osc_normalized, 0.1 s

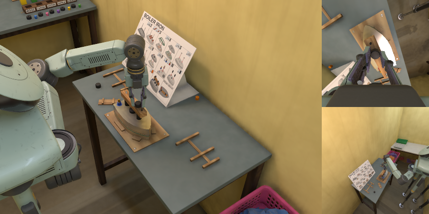R 601 153 162, 0 1 -100, -90 44 0, 25. Base. Camera 122 -726 1023, 41 62 -67, 83 -55 0

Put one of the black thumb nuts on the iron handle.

[0.002, 0.002, -0.001, 0.009, 0.012, -0.346, 0.64, 0.000, 0.000, 0.000]
